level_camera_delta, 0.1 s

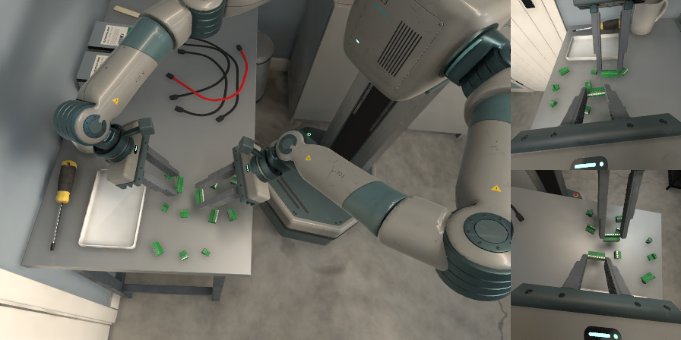R -109 734 338, 50 87 0, -1 0 -100, 40. L -33 733 307, -72 69 -12, -16 1 99, 40. Camera 784, 11 88 46, 99 -12 0

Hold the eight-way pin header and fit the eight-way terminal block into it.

R503500501500500500490 L479500530500517501460
